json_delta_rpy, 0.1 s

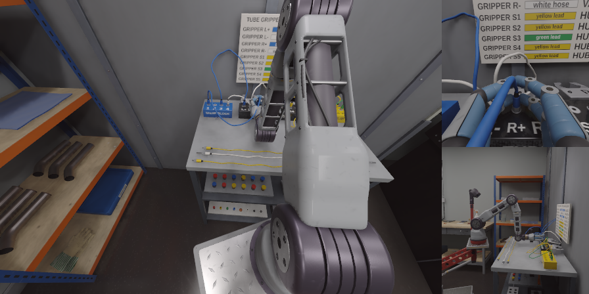R 908 -239 90, 93 -36 4, -36 -93 1, 0, tips 18 -5 145, 18 5 145, -18 12 147, -18 -10 146. Camera 288 166 500, 64 -20 -74, -30 -95 0

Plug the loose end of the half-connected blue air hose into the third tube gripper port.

{"arm": {"position": {"x": -1.0, "y": 0.4, "z": -1.1}, "thumb": {"thumb_x": 0.0, "thumb_y": -20.1, "thumb_z": 6.0}, "index": {"index_x": 0.0, "index_y": 25.0, "index_z": 9.0}, "middle": {"middle_x": 0.0, "middle_y": 25.0, "middle_z": 10.0}, "ring": {"ring_x": 0.0, "ring_y": -24.1, "ring_z": 10.0}}}
